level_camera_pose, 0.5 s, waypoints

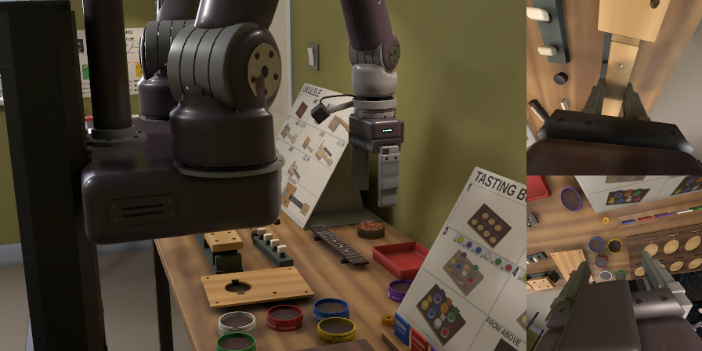R 171 293 1058, 0 100 0, 27 0 -96, 94. L -137 487 1523, 0 100 0, -97 0 -26, 33. Base. Camera 549, -1 24 97, 100 3 0
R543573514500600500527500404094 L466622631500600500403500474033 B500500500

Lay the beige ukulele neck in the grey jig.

R543573515500600500527500404094 L466625631500600500403500474023
